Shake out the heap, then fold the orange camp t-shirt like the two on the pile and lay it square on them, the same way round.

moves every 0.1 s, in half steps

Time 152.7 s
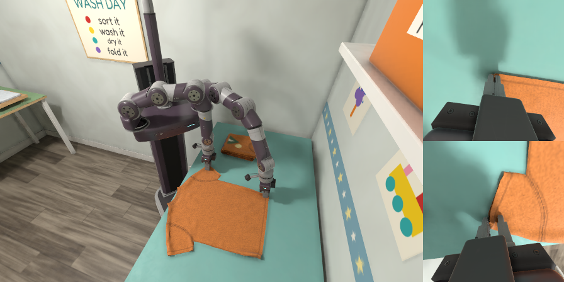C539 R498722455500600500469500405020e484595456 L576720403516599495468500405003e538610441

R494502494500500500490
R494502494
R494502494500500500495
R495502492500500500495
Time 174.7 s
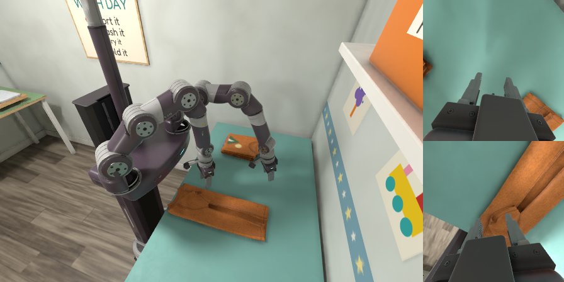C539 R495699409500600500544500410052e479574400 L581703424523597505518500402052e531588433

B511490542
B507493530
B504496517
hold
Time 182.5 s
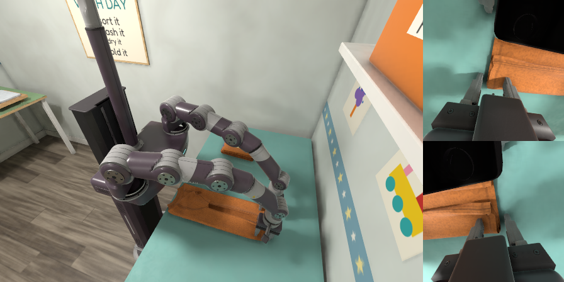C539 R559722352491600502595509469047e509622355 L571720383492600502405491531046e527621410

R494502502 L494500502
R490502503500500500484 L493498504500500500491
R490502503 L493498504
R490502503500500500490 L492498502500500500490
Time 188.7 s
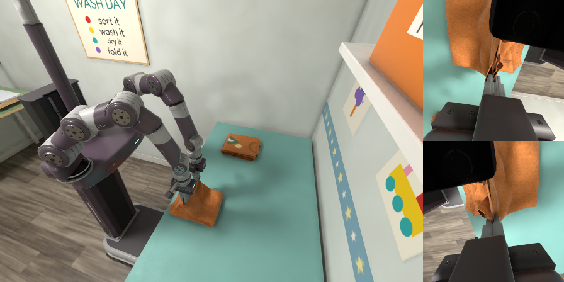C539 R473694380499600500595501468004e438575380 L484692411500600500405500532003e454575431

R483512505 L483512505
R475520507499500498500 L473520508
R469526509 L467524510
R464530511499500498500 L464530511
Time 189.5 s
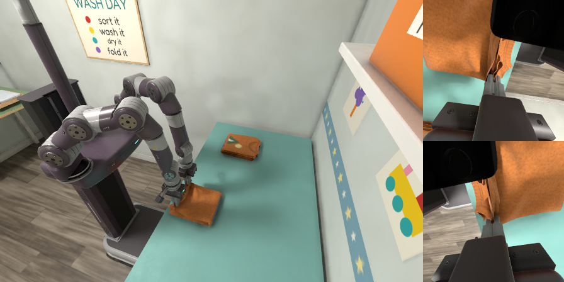C539 R460707383500600500595500468004e440581382 L472705414500600500405500532003e454581428

R469540509 L469540509
R471540509 L471540509
R476536509 L473534508
R479530508 L478528509
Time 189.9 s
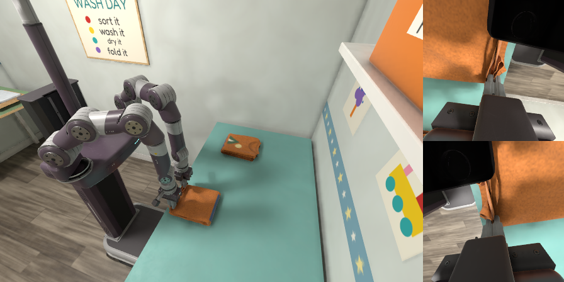C539 R455715385500600500595500468004e442588384 L466714416500600500405500532003e454588425

R485520505 L483520507
R489510503 L490510503
R494502502
hold
hold
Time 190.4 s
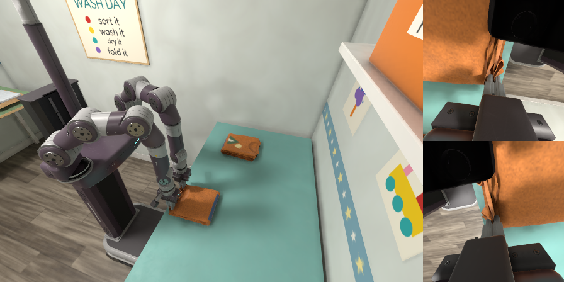C539 R453717386500600500595500468004e442590385 L465716416500600500405500532003e454590425

hold
R502500499 L502500499
R504500499500500500514 L506500498498500499514
R500500500500500500510 L500500500498500499510
R492498502499500498509 L492500502500500500514
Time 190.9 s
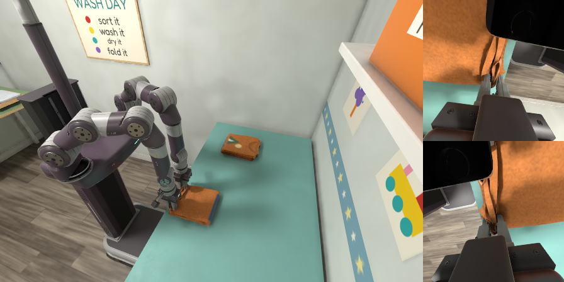C539 R454717385500600500595500468017e442591385 L466716416500600499405501532013e455590425

R485498505 L485498505
R483498505 L483498505
R479500506 L479498506
R478500509 L478500509
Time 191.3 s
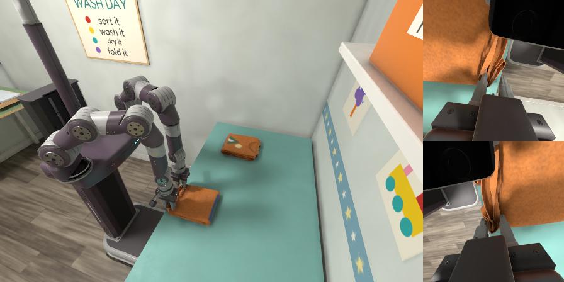C539 R451717386501600500595499468028e442590386 L462716417500600500405500532028e454590424

R472500510 L472498510
R470496511500500500503 L470496511
R471490509 L472490510500500500503
R479480506500500500509 L479480506500500500512
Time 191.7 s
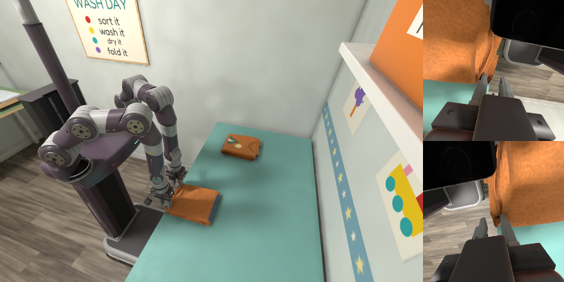C539 R445717388501600500595499468031e441589388 L457715419500600500405500532031e452588423

R490458501 L491458505
R505436494500498500510 L507438502500500500510
R525426486 L528428496
R544432479501500502508 L548432488500500500508
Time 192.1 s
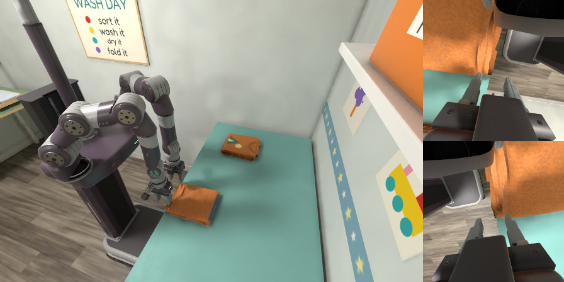C539 R445707388501600500595499469050e436578386 L457706420501600499405501532050e449578427

R567446474e489474483 L571446479e518464518
R583464471500500500506e494490475 L586464472500498500506
R593480468e510510478 L593482470
R595492468500500500506 L595494468500500500506
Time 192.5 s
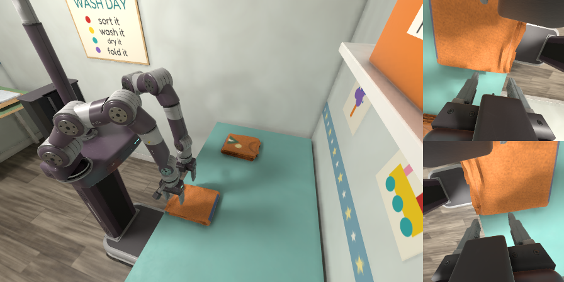C539 R463698381500600501595500469064e435575381 L475696414500600499405500531064e453575430

R595500469 L595502468
R593506470 L592508466
R588510472 L586512468
R576512475 L577514471
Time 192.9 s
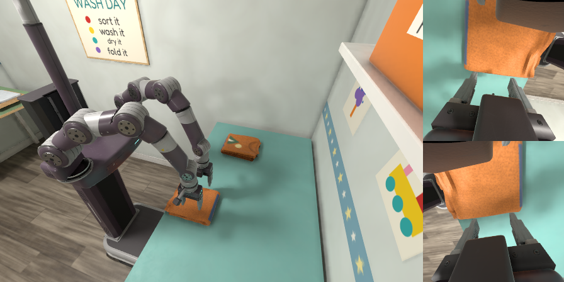C539 R482699375500600501595501469070e442584377 L494698407499600500405499532070e460584430

R559512482 L561512480
R540510488 L540508486
R519504494 L519504492
R504500499
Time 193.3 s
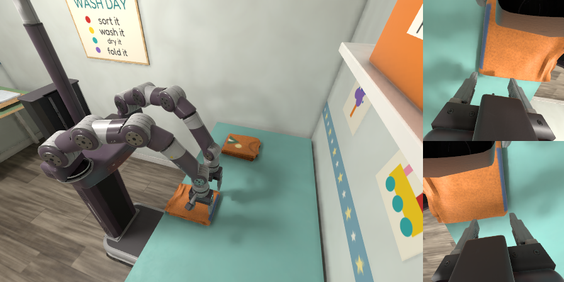C539 R492701372500600501595501469070e445592375 L504700404500600500405500531070e463591429

L498498501
hold
hold
hold
L498500501
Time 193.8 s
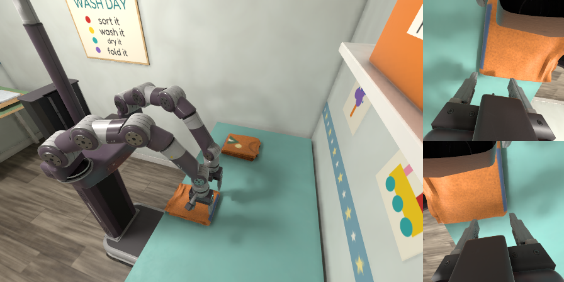C539 R492701372500600500595500469070e445592375 L504700404500600499405500531070e463591429

L498500499
hold
hold
hold
R504506499 L504506499501500502500
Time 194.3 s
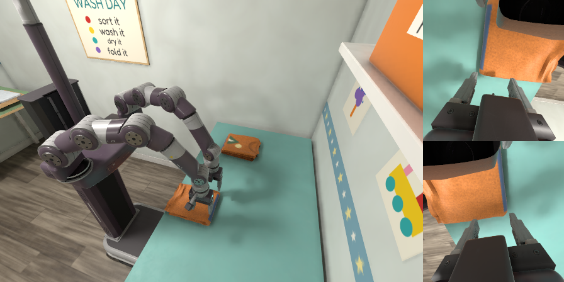C539 R492701372500600500595500469070e445591375 L504700404500600499405500531070e463592429

R510514497499500502496 L510514497501500502496
R515524495499500504500 L515524495503500503500
R519530494501500504497 L517530495503500503500
R515538494502502506500 L513538496501500504500
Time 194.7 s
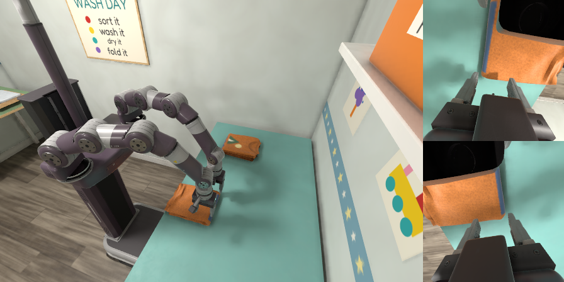C539 R495705371498600500595502469063e447599374 L506704403498600501405498531066e465599428

R511540495502502506500 L510542497502500506497
R506542498502500506500 L508540498502500506500
R504538499501500504500 L504538499501500504500
R502532499501500504500 L500532500501500504500
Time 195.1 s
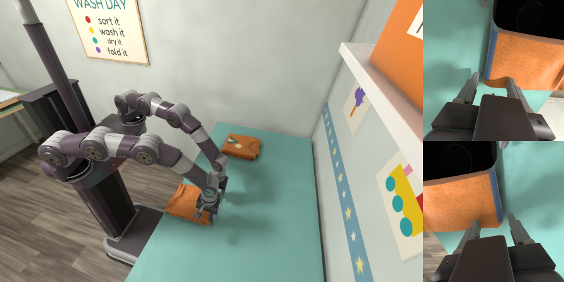C539 R497715370493600502595508468064e449611374 L509714402493600503405492531063e467611428

R500522500 L500524500
R496514501 L498512501
L498502501
R498498501
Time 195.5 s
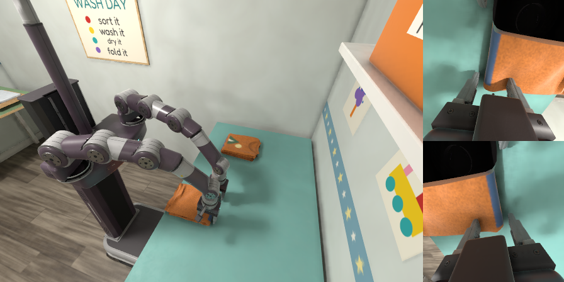C539 R497719370492600502594509468064e449616373 L509717402492600503405491531063e467616428

hold
hold
R498500501 L498500501
R498502501 L496502501
R496504501 L496502501
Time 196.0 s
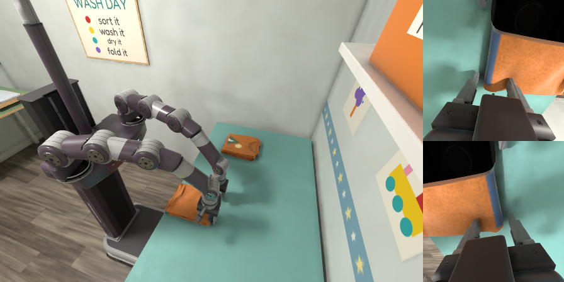C539 R498719370492600502594509468064e449616373 L509718402492600503405491531063e467616428

R496504501
R496504501 L499502502
R498504501
R498506501
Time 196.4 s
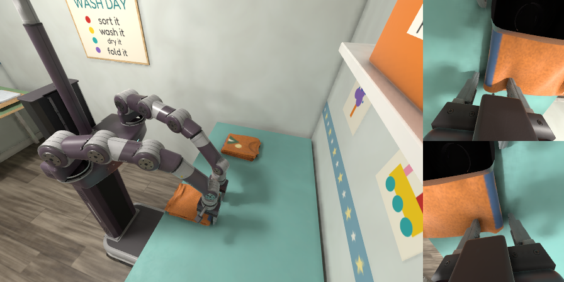C539 R497720371492600502594508468064e449617373 L509718402492600503405491531063e467617428

L498500501
R496502499 L496502501
R496502499500500500488 L496502501500500500489
R496502501 L496500501
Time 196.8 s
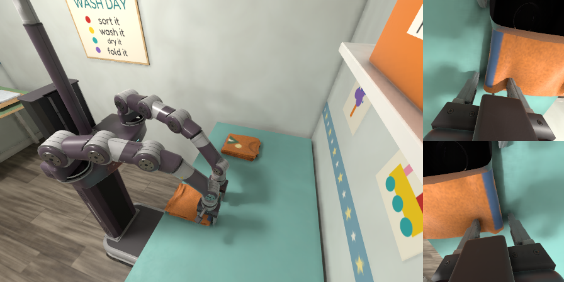C539 R497721370491600502594509468052e449618373 L509719402492600503405491531053e467617428

R496500501500500500490 L494498502500500500488
R494498502 L494498502
R494500502499500498490 L492500502500500500490
R492502502 L492502502
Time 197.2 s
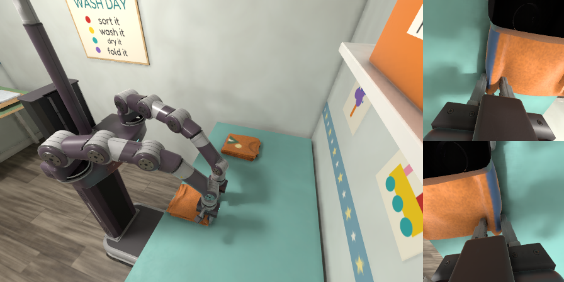C539 R497721371491600502594509468032e449617374 L508719402492600503405491531031e467617428

R492504502500500500490 L492502502500500500490
R492504502500500500490
R492504502500500500490 L494500502500500500490
R492502502500500500490 L493502504500500500490
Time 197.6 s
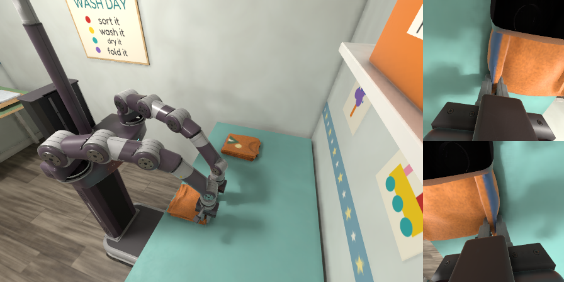C539 R496721371492600502594508468016e449616374 L507719403492600503405491531013e467616428

R492504502500500500492 L493502504500500500493
R490504503500500500492 L493502504500500500493
R490504503500500500495 L492502502500500500495
R492504502500500500495 L494502502500500500495
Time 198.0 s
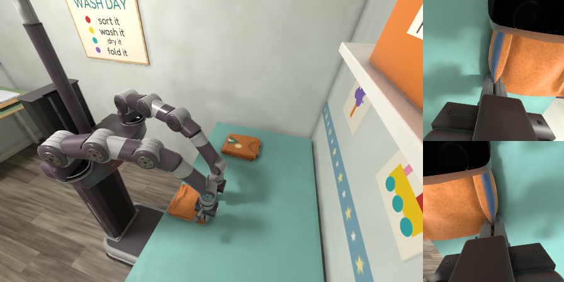C539 R495721371492600503594508468010e449615374 L506719403492600503405492531008e467615428

R494504502501500502495
hold
L495504504
hold
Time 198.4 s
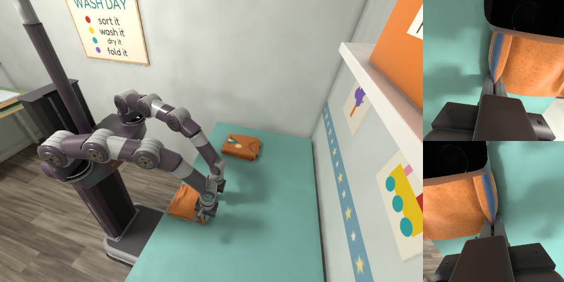C539 R495721371492600503594509468009e449616374 L506719403492600502405492531008e467615428

hold
R492492502498500499500 L495492504
R489480503 L491480505502500499500
R485464505499500496500 L487462506501500498500
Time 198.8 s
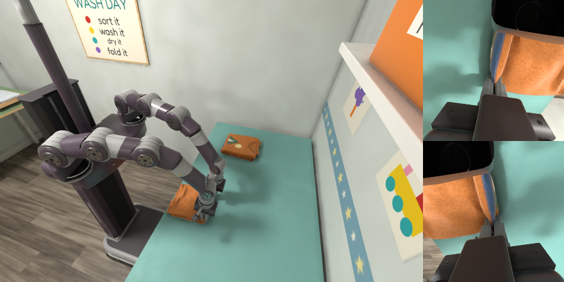C539 R494719372492600502594508468009e449612374 L506718403492600503405492531008e467612428

R485450505499498496500 L485450505499502496500
R483440505498498494500 L483442505498502494500
R481438506496500495500 L481440506498500494500
R477438507496500495500 L479438506498500494500
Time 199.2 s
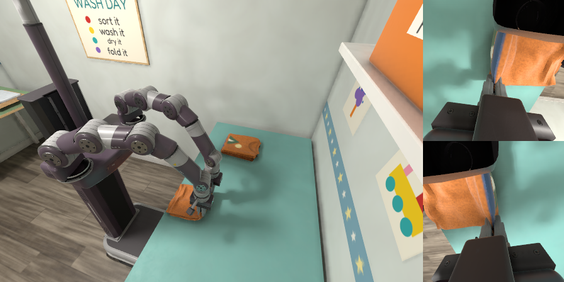C539 R491708373497600501595503469009e446598375 L502707404497600501405496532008e464598428

R476438509498500494500 L477438507498500494500
R476440509498500494500 L476438509498500494500
R475440507498500492500 L478438509498500492500
R477440507498500492500 L478440509498500492500
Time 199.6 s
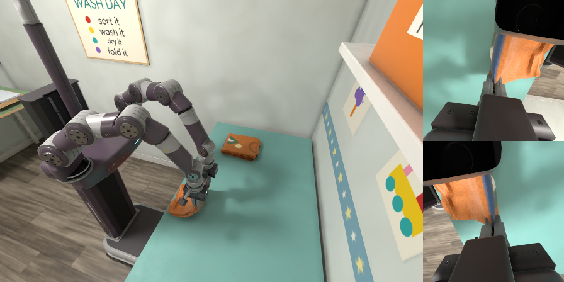C539 R486696374502600499595498469009e441583377 L498694406502600500405502532008e459583430

R475438507496500495500 L477438507498500494500
R478438509496500495500 L477438507498500494500
R478438509498500494500 L479438506498500494500
R475438507498500494500 L479438506498500494500
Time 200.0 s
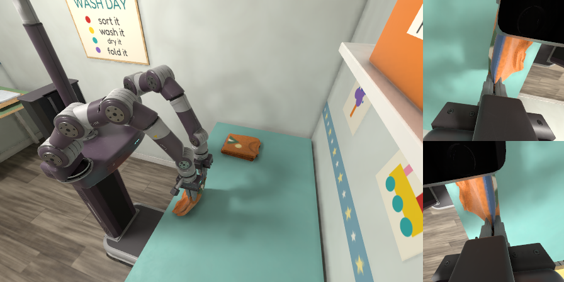C539 R482683376507600497595492469009e434571378 L494682407507600498406507532008e453571433

R475438507498500494500 L479438506498500494500
R479438506498500494500 L481438506498500494500
R483438505498500494500 L483436507498500494500
R489436505496500495500 L489436505498500494500
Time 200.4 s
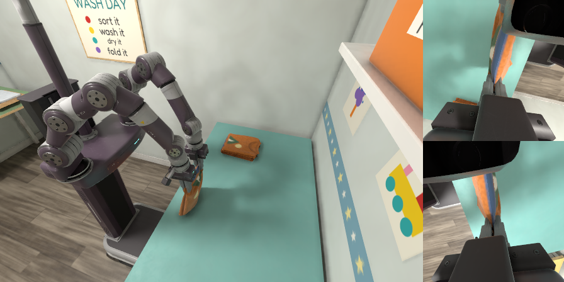C539 R477670377512599496594487469009e425560380 L490669408511599496406512532008e445560437

R493436504496500493500 L492436502498500492500
R494436502498500492500 L494436502500500492500
R494436502497500490500 L496436501497500490500
R496438501497500490500 L498438499497500490500
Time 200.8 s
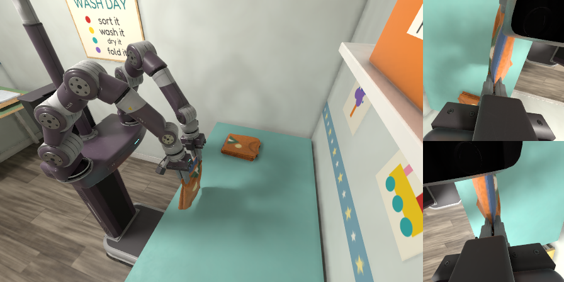C539 R477657378518598494593481469009e416552380 L489656409517598494407518532008e437552442

R496442501498500492500 L498444501498500492500
R498452501498500494500 L498454501498500494500
R500466500497500497500 L500466500499500496500
R500482500 L500480500
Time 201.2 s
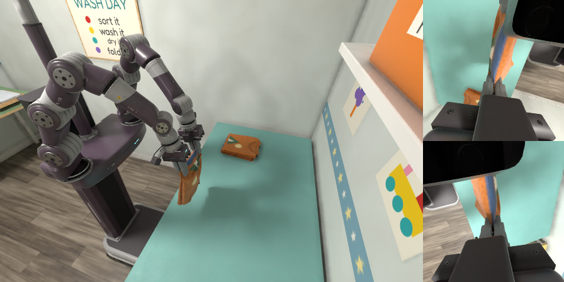C539 R476648378522597493592477470009e409547381 L488647409522597493408523531008e432547445

R500492500499500498500 L500492500499500498500
hold
hold
R496498501
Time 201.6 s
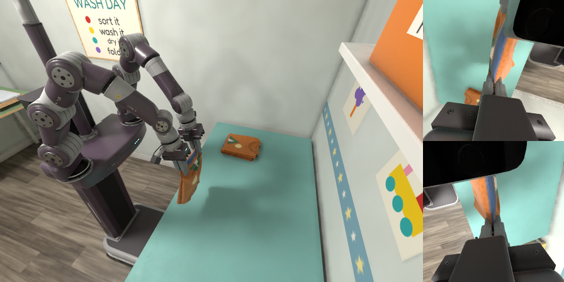C539 R477647378523597492592476470009e409547381 L489645409522597493408523531008e431547445

hold
hold
hold
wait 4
B500503500
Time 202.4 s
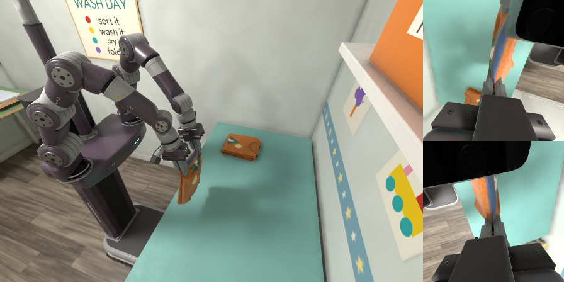C539 R476647378523597492592476470009e409547381 L489645409522597493408523531008e431547445

B501509500
B503518500
B504526499
B505535499
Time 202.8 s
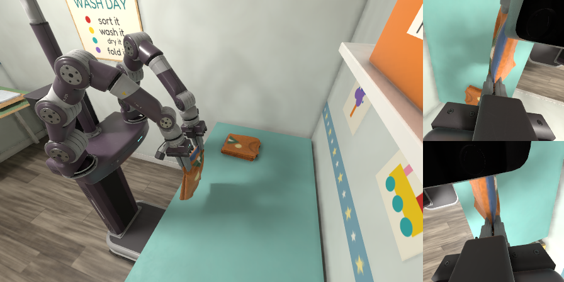C539 R480647385523597492592476470009e412547387 L492645415522597493408523531008e434547451

B506543499
B507550499
B508555499
B509560499
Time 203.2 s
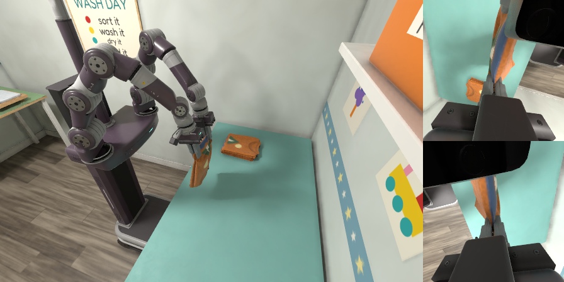C539 R489647404523597492592476470009e420547405 L502645435522597493408524532008e443547469

B510565499
B510569499
B511572498
B511572498
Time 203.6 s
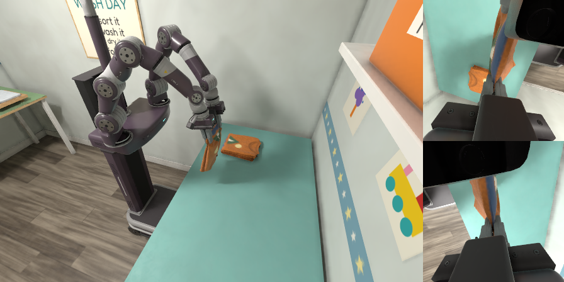C539 R502647430523597492592476469009e433547430 L515645461522597493408523532008e456547495

B511573499
B510571499
B510569498
B510567498
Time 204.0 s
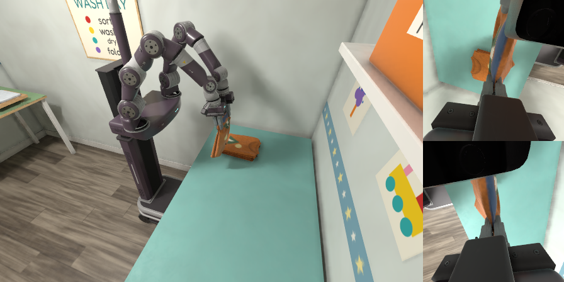C539 R516647456523597492592476469009e446547457 L528645487522597492408523532008e470547521

B509563499
B508558499
B507552499
B507545499
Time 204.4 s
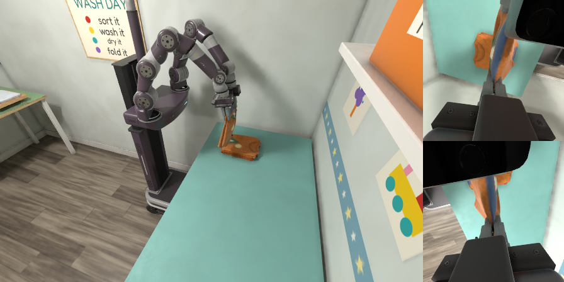C539 R526647478522597491592476469009e457547479 L539645508522597492408523533008e481547543

B506537499
B504529500
B503521500
B502512500
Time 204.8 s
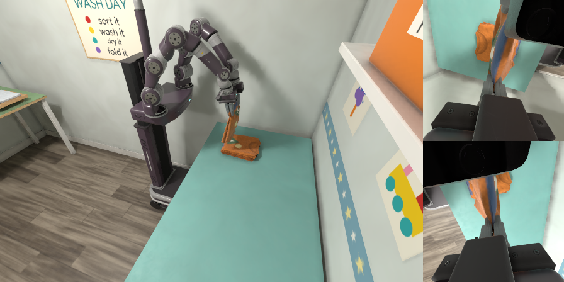C539 R532647487523597491592476468009e463547490 L544645518522597492408523533008e487547555

hold
hold
hold
hold
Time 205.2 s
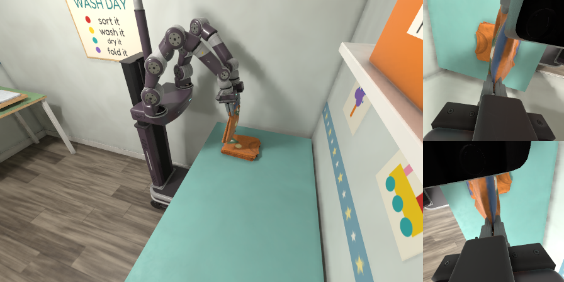C539 R531647487523597492592476468009e464547491 L544645517522597492409523533008e488547556

hold
hold
hold
hold
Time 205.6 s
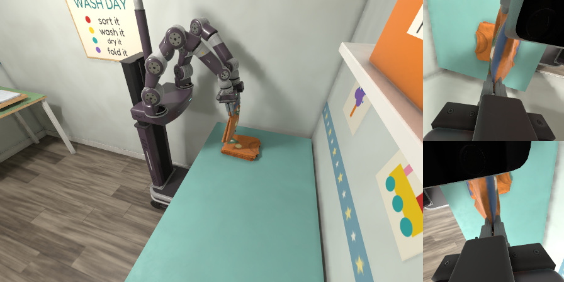C539 R532647487523597492592476468009e464547491 L545645518522597492408523533008e488547556

hold
hold
hold
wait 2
R510498499499500498500 L509498501499500498500
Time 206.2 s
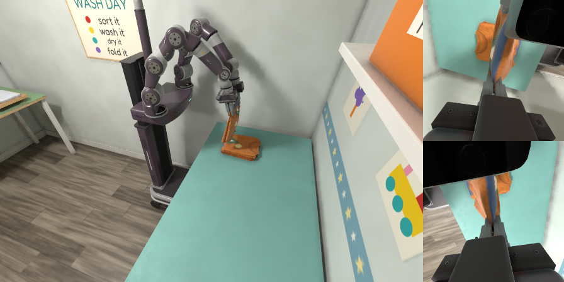C539 R532647487523597492592476468009e464547491 L544645518522597492408523533008e488547556

R523498499498500494500 L523498499498500494500
R539498498499500492500 L537498499496500493500
R550498499499500490500 L548498499495498491500
R558498496498498488500 L554500500494498489500
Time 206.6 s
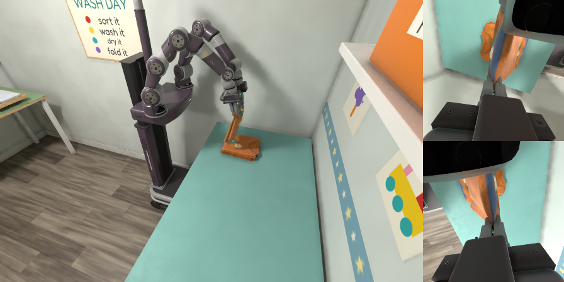C539 R538646487526596491591473468009e468549491 L550645518525596491409527532008e491549555

R560500496498498488500 L560498498494498487500
R561500495498500488500 L560500496494500487500
R561500493498500486500 L559500494496500487500
R560500489498500486500 L560500489496498487500
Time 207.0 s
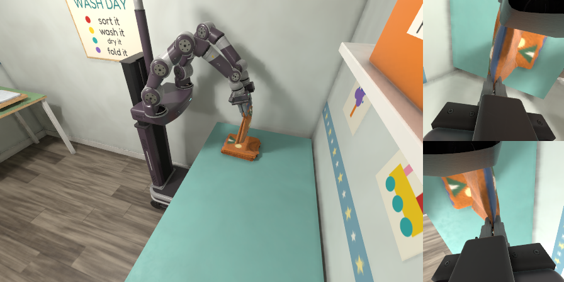C539 R552647486534593490588465470009e475554491 L565646517533593487412536530008e497552554

R559500488498498486500 L557500488494498487500
R558500486498498486500 L556500486494498487500
R558502484500500485500 L556502484494500487500
R555504481500500487500 L555504482494500487500
